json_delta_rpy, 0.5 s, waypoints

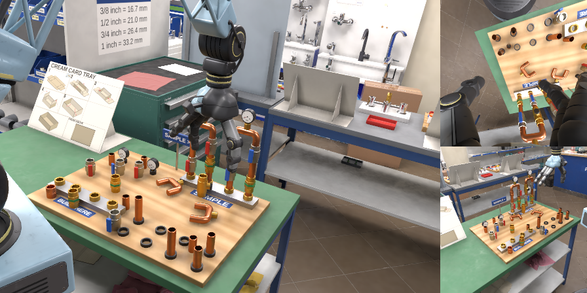R 619 65 288, 0 0 -100, 2 100 0, 114, tips 0 -73 176, 30 125 157, 0 65 178, -30 125 157. Base. Camera -1 -558 718, 65 63 -42, 72 -69 9

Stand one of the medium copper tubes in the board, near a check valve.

{"arm": {"position": {"x": -17.1, "y": -14.1, "z": -22.1}, "rotation": {"roll": 0.0, "pitch": 0.0, "yaw": -4.8}, "grip": 0.52, "thumb": {"thumb_x": 0.0, "thumb_y": 15.4, "thumb_z": 0.0}, "index": {"index_x": 0.0, "index_y": 0.6, "index_z": -0.4}, "middle": {"middle_x": 0.0, "middle_y": -21.9, "middle_z": -0.1}, "ring": {"ring_x": 0.0, "ring_y": 0.6, "ring_z": -0.4}}, "base": {"forward": 0.2, "left": 0.0, "turn_left": 0.0}}
